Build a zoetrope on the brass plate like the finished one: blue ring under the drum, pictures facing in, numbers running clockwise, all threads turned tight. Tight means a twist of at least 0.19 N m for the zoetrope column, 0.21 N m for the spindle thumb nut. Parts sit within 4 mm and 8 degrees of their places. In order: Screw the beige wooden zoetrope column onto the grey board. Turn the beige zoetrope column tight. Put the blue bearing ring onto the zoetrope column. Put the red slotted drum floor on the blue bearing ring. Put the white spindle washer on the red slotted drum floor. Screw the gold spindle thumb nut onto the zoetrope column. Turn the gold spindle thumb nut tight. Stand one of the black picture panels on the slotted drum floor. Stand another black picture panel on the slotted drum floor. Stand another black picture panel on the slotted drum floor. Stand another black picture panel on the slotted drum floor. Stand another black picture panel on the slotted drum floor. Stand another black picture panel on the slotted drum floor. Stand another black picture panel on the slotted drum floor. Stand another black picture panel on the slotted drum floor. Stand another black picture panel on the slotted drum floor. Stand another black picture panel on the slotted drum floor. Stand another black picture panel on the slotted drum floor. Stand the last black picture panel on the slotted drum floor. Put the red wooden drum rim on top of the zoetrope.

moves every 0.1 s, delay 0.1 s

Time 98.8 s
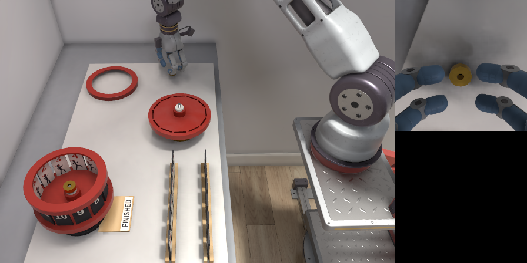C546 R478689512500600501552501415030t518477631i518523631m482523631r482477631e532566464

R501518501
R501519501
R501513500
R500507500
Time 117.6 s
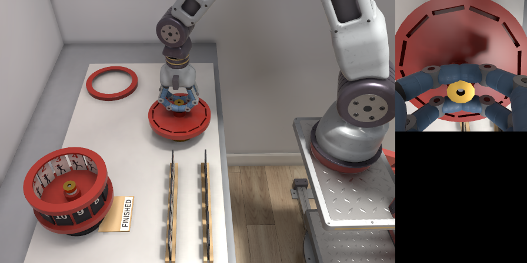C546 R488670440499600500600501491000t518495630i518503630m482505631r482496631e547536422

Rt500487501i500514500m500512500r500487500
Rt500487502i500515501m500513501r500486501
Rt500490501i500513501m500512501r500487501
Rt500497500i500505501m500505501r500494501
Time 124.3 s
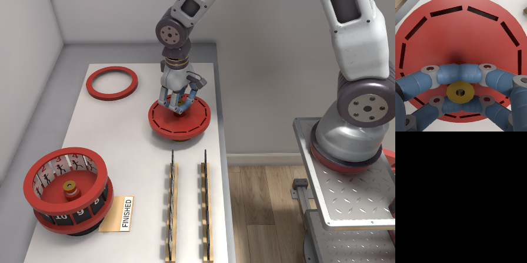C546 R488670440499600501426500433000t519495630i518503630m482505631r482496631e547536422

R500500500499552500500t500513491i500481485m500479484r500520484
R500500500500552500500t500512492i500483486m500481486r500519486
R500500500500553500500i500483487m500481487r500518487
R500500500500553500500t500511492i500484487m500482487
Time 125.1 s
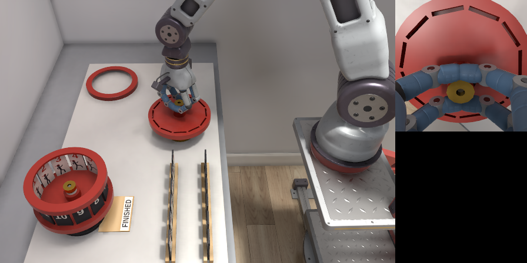C546 R488670440500600500432500573000t519495630i518503631m482505631r482496631e547536422

R500500500500552500500
R500500499500552500500
R500500499500553500500
R500500500500553500500
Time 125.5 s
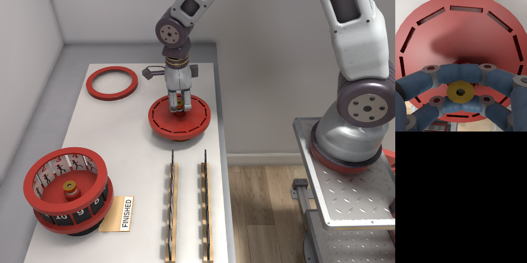C546 R488670440500600500503500600000t519495630i518503631m482505631r482496631e547536422

R500500500501552500500r500515489
R500500500501552500500
R500500500500553500500
R500500500500553500500
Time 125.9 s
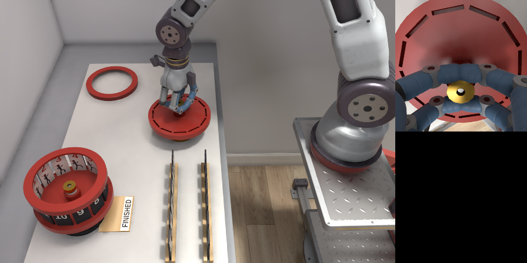C546 R488670440499600500573500569000t519495630i518503631m482505631r482496631e547536422

R499500500500552500500
R499500500500545500500
R500500500500535500500
R500500500500522500500
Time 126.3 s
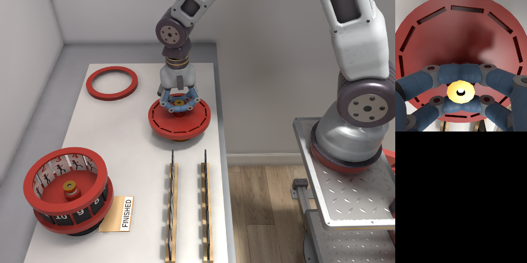C546 R488670440500600500600500505000t519495630i518503631m482505631r482496631e547536422

R499500500500509500500
R499500500500502500500t500507495i500489492m500488492r500512492
hold
Rt500508495i500488491m500486491r500513491
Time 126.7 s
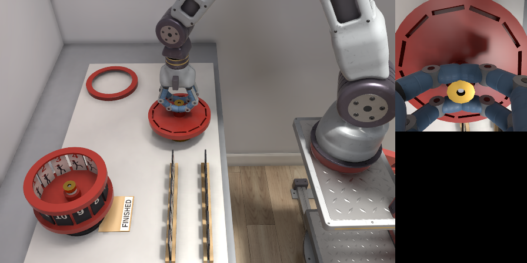C546 R488670440499600500600501491000t519495630i518503631m482505631r482496631e547536422

Rt500506495i500490492m500488492r500511492
Rt500499498i500500496m500498496r500501496
Rt500490500i500511499m500509499r500490499
Rt500486502i500515500m500513500r500486500
R500499500i500514501m500513501r500486501
Rt500494500i500510501m500509501
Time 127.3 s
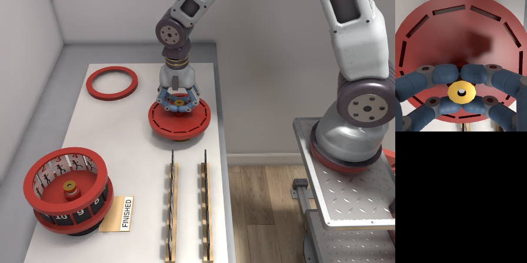C546 R488670440499600500600501491012t519485631i518513630m482513630r482487630e547536422

Ri500503500m500504500r500497500
Rm500501500
Ri500499500
hold
R500500500500493500500
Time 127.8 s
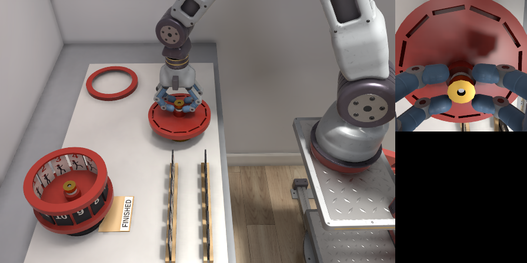C546 R488670440499600500600501492021t519481630i518518630m482519630r482482631e547536422

R500500500500481500500
R500500500500467500500
R500500500500456500500
R500500500500450500500
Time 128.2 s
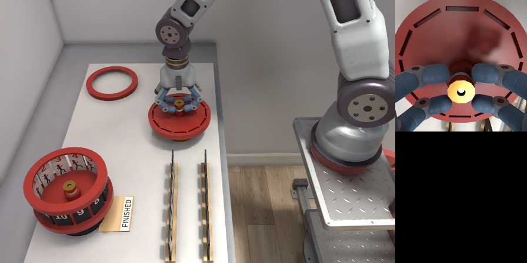C546 R488670440499600500596501527021t519481630i518518630m482519630r482482631e547536422

R500500500500448500500
R500500500500448500500
R500500500500448500500
R500500500500448500500
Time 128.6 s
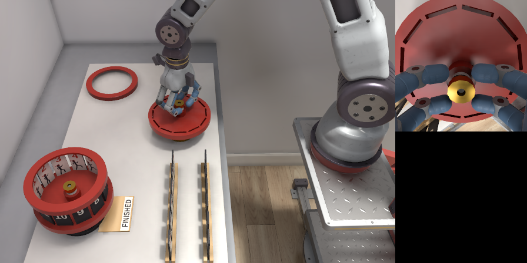C546 R488670440500600500551500586021t519481630i518518630m482519630r482482631e547536422

R500500500500448500500
R500500500500447500500
R500500500500447500500
R500500500500448500500
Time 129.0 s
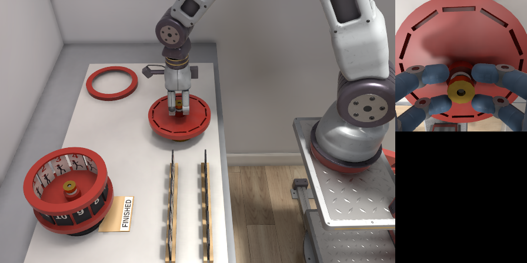C546 R488670440500600500475500597021t519481630i518518630m482519630r482482631e547536422

R500500500500448500500
R500500500500448500500
R500500500500448500500
R500500500500448500500
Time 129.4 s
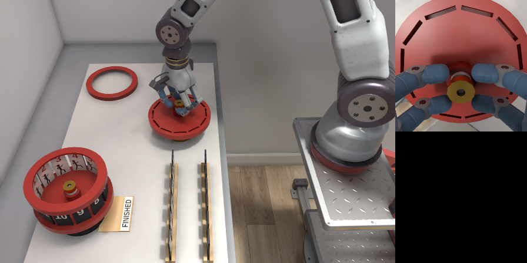C546 R488670440499600500414499552021t519481630i518518630m482519630r482482631e547536422

R500500500500448500500
R500500500500447500500
R500500500500447500500
R500500500500448500500
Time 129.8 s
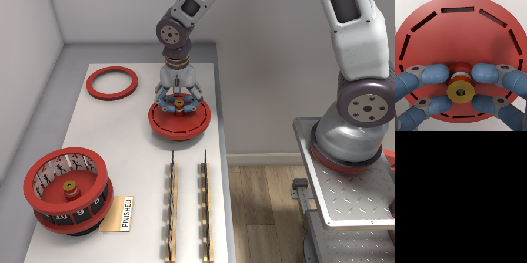C546 R488670440499600500403499476021t519481630i518518630m482519630r482482631e547536422

R500500500500448500500
R500500500500448500500
R500500500500448500500
R500500500501448500500
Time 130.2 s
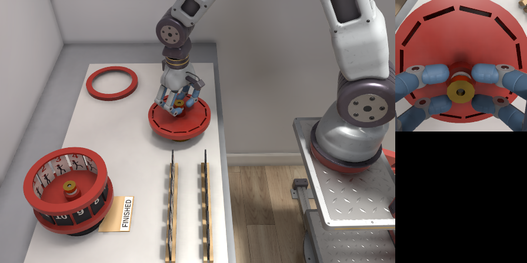C546 R488670440499600500447499415021t519481630i518518630m482519630r482482631e547536422

R500500500501447500500
R500500500500447500500
R500500500500448500500
R500500500500448500500
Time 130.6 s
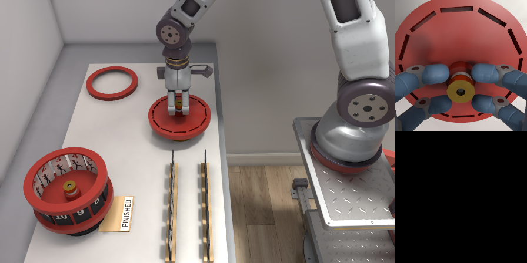C546 R488670440499600500522500403021t519481630i518518630m482519630r482482631e547536422

R500500500500448500500
R500500500500455500500
R500500500501465500500
R500500500501478500500
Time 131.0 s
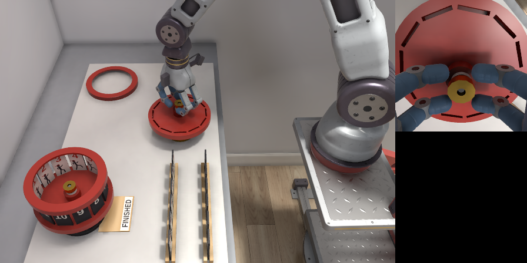C546 R488670440499600500580500440021t519481630i518518630m482519630r482482631e547536422

R500500500500490500500
hold
hold
Rt500502500i500499500m500499500r500502500
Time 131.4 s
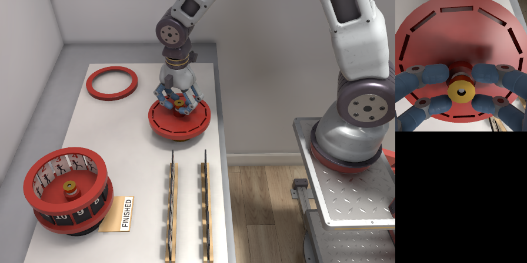C546 R488670440499600500588501452021t519481630i518518630m482519630r482482631e547536422

Rt500505500i500495500m500495500r500505500
hold
Ri500495500m500495500r500505500
Rt500503500i500495500m500495500r500505500
Ri500495500m500495500r500505500
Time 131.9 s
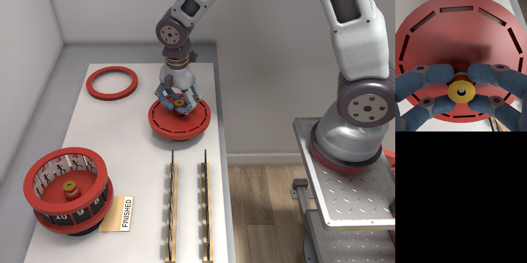C546 R488670440499600500588501452011t519486630i518513630m482514630r482487631e547536422

Rt500503500i500495500m500495500r500505500
Rt500503500i500495500m500495500r500505500
Rt500504500i500501500m500500501r500501500
Rt499504501i500501500m500501500
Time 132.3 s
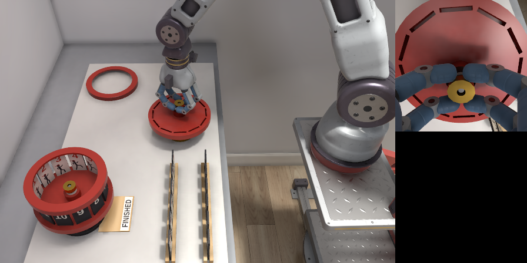C546 R488670440499600500588501452003t519490630i518509631m482509631r482491631e547536422

Rt499499500i500498499m500499499r500502499
Rt500504497i500489494m500489494r500510494
Rt500508493i500482489m500482489r500517489
Rt500509493
R500499500500502500500t500509494i500484490m500485490r500516490
